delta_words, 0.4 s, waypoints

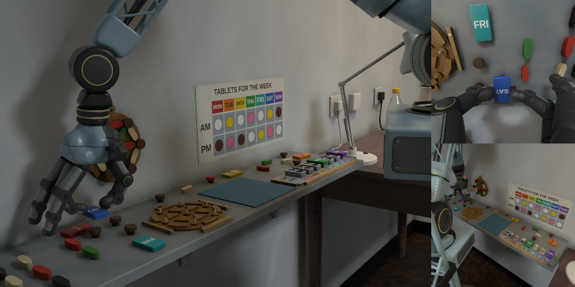R -253 284 824, -11 99 4, -72 -5 -69, 26, tips 0 -28 158, 30 100 173, 0 21 161, -30 101 173. Camera 340, -1 19 98, 100 4 0

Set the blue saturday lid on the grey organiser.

R right 76 away 54 ccw 1 close 15t500503499i500500500m500495498r500500500
